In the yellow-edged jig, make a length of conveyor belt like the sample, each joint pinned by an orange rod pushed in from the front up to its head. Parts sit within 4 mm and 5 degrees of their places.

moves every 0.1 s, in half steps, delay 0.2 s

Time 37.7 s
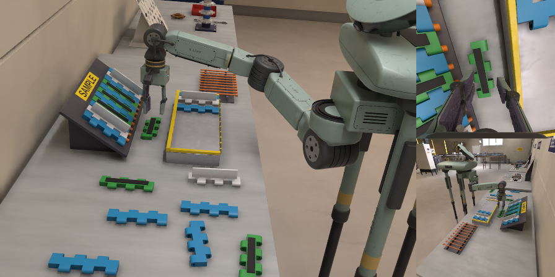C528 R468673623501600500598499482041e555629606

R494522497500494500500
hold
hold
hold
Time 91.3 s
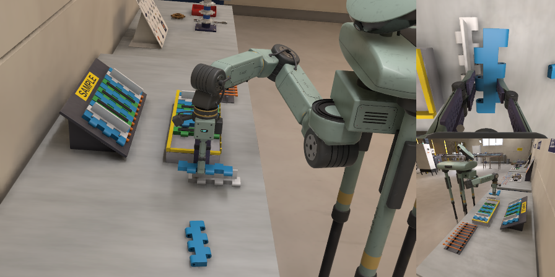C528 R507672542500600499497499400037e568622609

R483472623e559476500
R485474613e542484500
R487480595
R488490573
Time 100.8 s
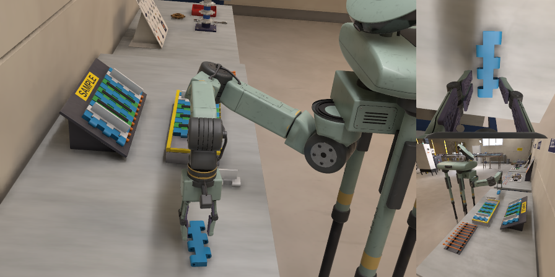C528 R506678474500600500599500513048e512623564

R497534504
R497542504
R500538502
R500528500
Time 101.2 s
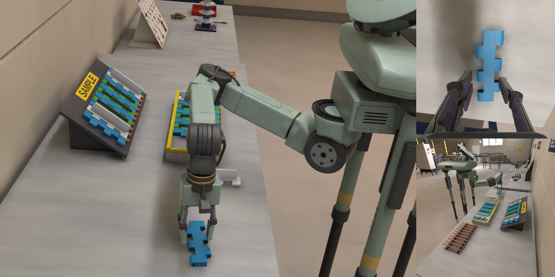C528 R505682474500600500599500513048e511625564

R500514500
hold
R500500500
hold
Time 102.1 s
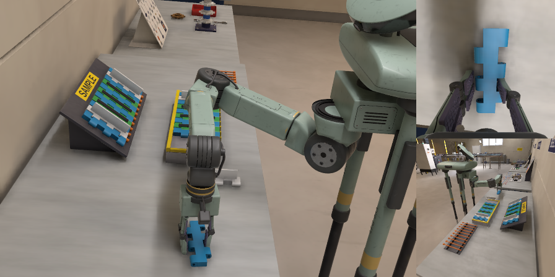C528 R505688474499600500599501513038e511628565

hold
hold
hold
R500482502
R499466506500502500500e505492507
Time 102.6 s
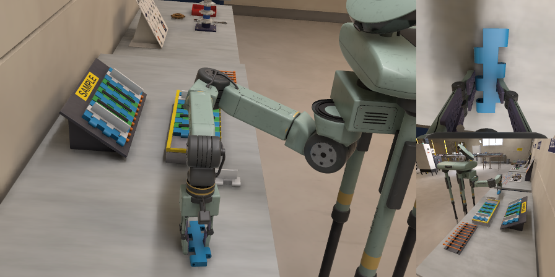C528 R505688474499600500599501513037e511628565

R499462524500512500500
R500466546500522498500
R498472572500534500500
R497478594500544500500
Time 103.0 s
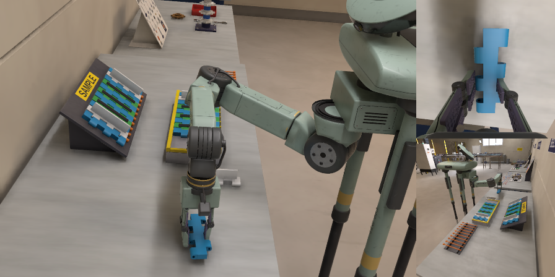C528 R505683477499600500600501509037e512626567

R495480610500550498500
R496478623500556498500
R495476628502560500500
R495476626502558500500
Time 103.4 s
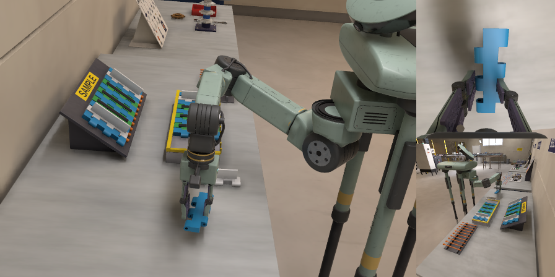C528 R504678495499600499598500480037e525624584

R495478628502560498500
R495478626500558498500
R495476628500560500500
R495476628502560500500
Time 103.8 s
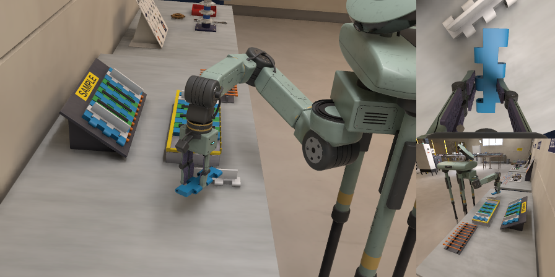C528 R504673523499600500580500440037e548622601

R495478626502558498500e585500526
R495478626502558498500
R495478624502558500500
R494478618502554500500
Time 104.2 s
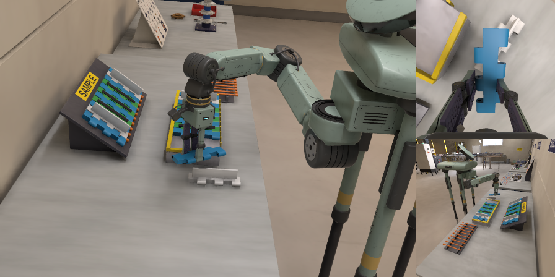C528 R503668550500600500546500411037e570622609

R495484598502544500500
R496492576502536500500
R498514548502522500500
R498534526500512500500
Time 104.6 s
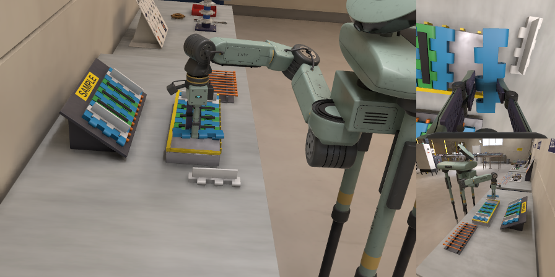C528 R502663575500600500509500400037e583621611

R497544510
R498540502
R500522500502500500500
hold
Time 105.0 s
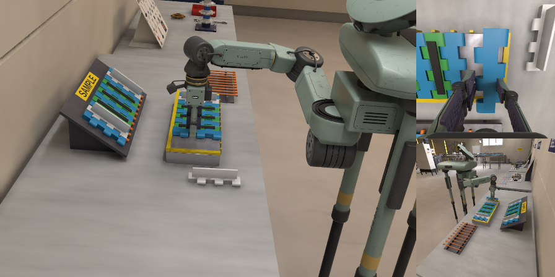C528 R501669582500600500497500400037e585624612

hold
R500500500
R500502500
R500514500498500500500
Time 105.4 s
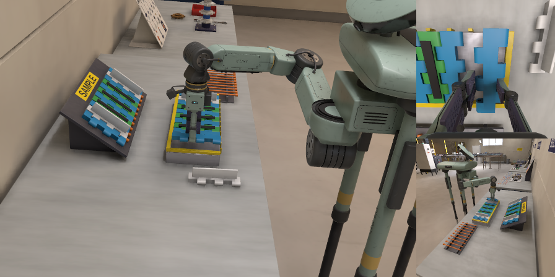C528 R501672582500600501497501400037e585625612

R500526498498500498500
R500528498
R499522496
R501514496
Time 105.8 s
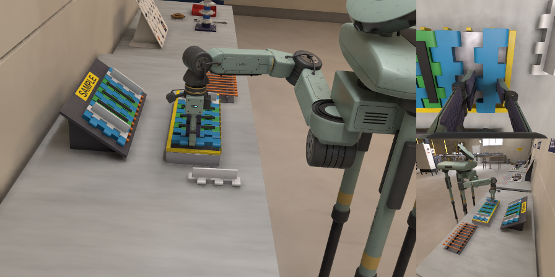C528 R501676582501600500497500400037e585626613

hold
R500500500
hold
R500500500500500500510
R500500500500500500504
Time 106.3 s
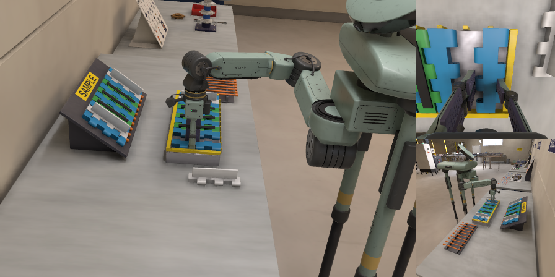C528 R501678581501600500497500400037e585627613

hold
hold
hold
hold
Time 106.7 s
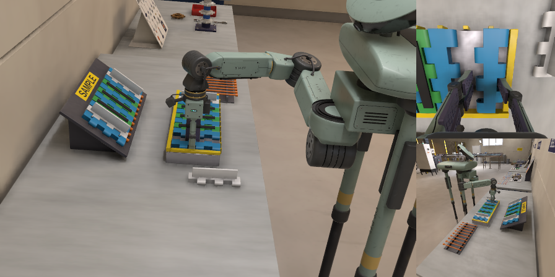C528 R501678581501600500497500400046e585627613

hold
hold
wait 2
R500482500
R500464500500500502500
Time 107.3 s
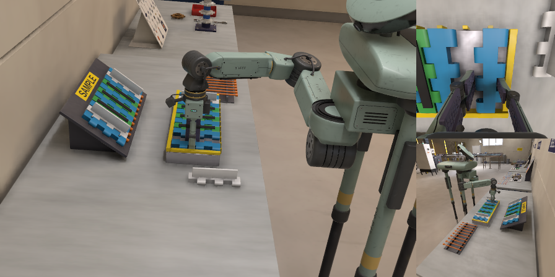C528 R501678581501600500497500400041e585627613

R503448494
R508446485
R519462464
R530482443
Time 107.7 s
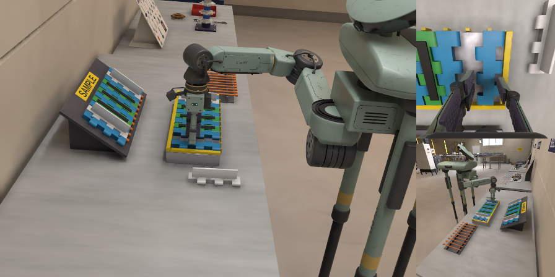C528 R502671581500600500497500400041e585624612

R541492421500498500500
R549496404500496500500
R552498400500496498500
R546502411
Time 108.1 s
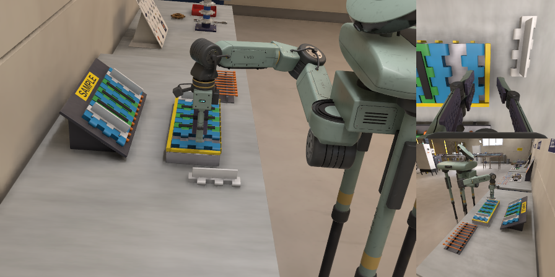C528 R507666569499600500498500400041e587620611

R536514430498498500500
R525526451
R514536474
R505538491
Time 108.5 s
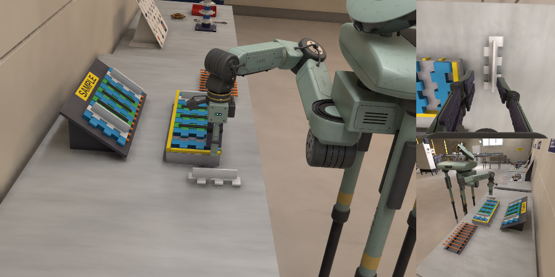C528 R517667551499600501500501400041e585616609

R500524498
hold
hold
R498510502500498500481
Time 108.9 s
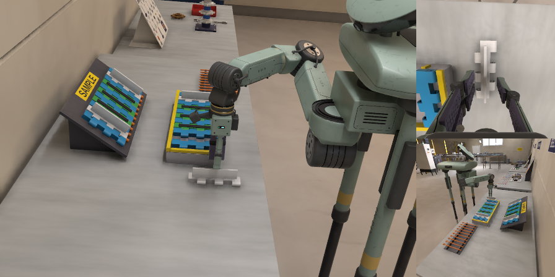C528 R519674547500600500500500400041e584618610

R497522504
R498532502
R498540500
R500536500e495524507
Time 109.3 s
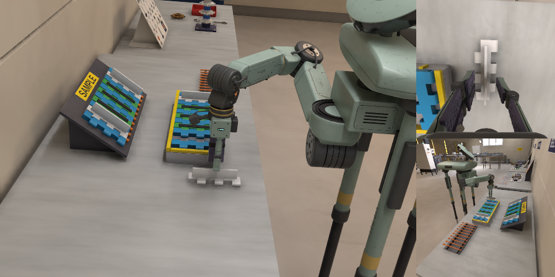C528 R519676548500600500501500400036e584619610

R500528500e495518505
R500512500
R500504500
hold
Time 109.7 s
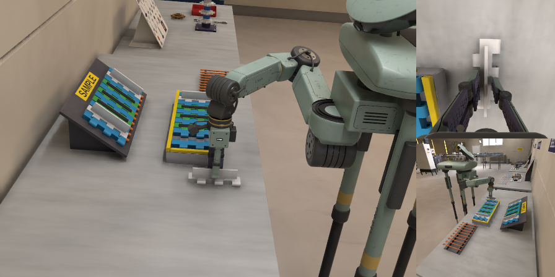C528 R518683548500600500501500400022e582623612

hold
R500500500500500500478
hold
hold
hold
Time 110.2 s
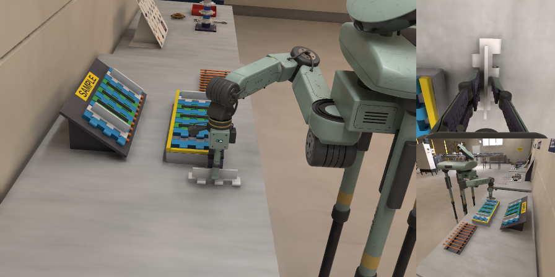C528 R518684548500600500501500400022e582623612

hold
hold
hold
hold
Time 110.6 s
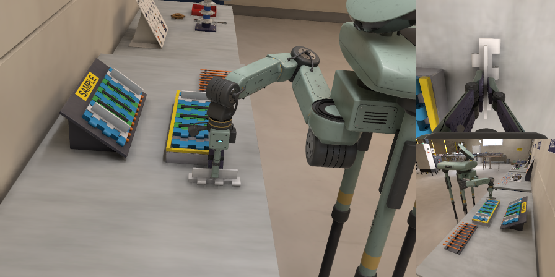C528 R518684548500600500501500400006e582623612

hold
hold
R500484500
R500466500
R500446500
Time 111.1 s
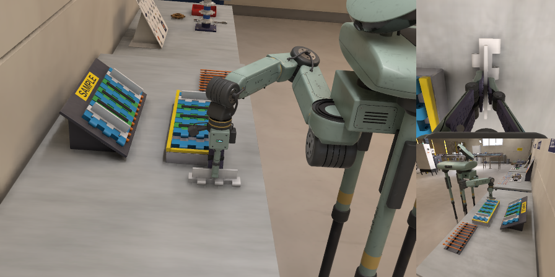C528 R518684548500600500501500400005e582623612

R500434502498500498500
R496440514
R490454529500502498500
R483472548
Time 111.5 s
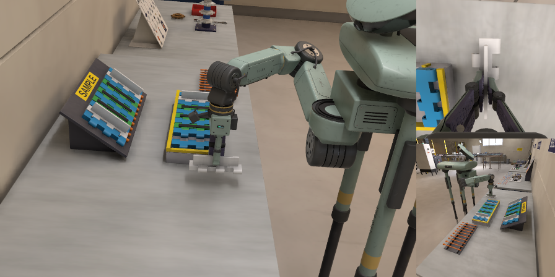C528 R518672548500600500501500400005e584619610

R477484567500502500500
R470492589
R464494602502502500500
R465492606502504500500
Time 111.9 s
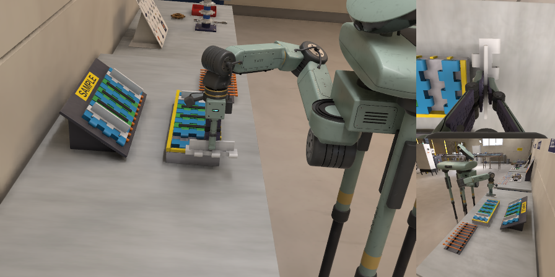C528 R514666560501600499500499400005e587618611

R466492600
R473496583502502502500
R480502562
R487512537
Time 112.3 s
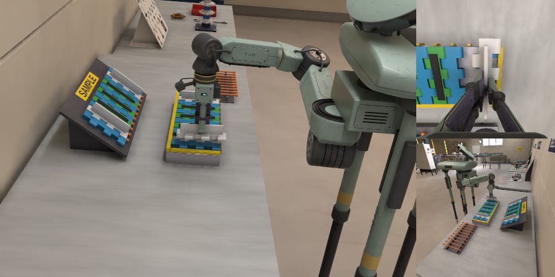C528 R507665582501600499498499400005e590622612

R491520519
R497516508
R498506502
hold
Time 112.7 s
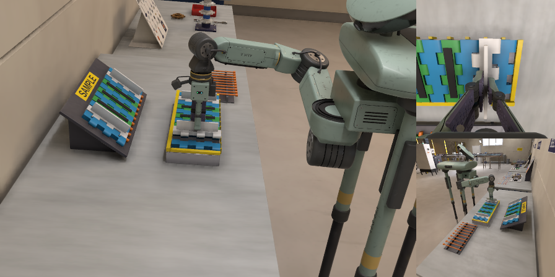C528 R505668589500600500497500400005e590624612

hold
R500508500500502500500
R500516498
R500518498
